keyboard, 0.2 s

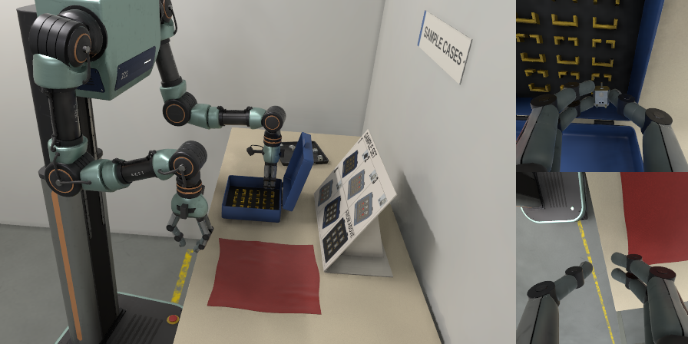R -132 718 945, 0 100 0, 98 0 -21, 23, tips 0 -21 145, 12 20 147, -12 20 147. L 82 787 1393, 0 100 -1, 4 1 100, 17, tips 0 16 146, 12 -17 147, -12 -17 147. Base. Camera 845, 3 47 88, 100 -5 0

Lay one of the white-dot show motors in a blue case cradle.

L> f4 x15
